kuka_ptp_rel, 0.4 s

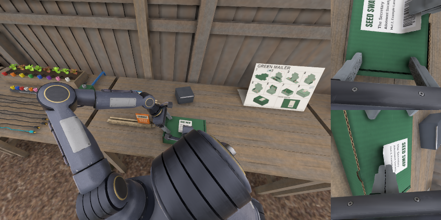R joints -84 52 -52 137 27 -16 -73, 401 -52 100, 71 -1 -71, 71 -1 71, 0. L joints 29 48 51 108 -41 41 -49, 448 45 91, 3 -51 -86, -100 0 -3, 84. Torso joints 492. Base. Head 8 50. Camera 48 12 701, 64 9 -77, 14 -99 0

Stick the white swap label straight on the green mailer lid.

R: PTP_REL {A1 0.05, A2 0.04, A3 0.09, A4 0.03, A5 0.04, A6 -0.10, A7 0.01}
R: GRIP(14.0)
L: PTP_REL {A1 0.01, A2 0.01, A3 -0.03, A4 0.04, A5 -0.04, A6 -0.06, A7 0.02}
L: GRIP(84.3)
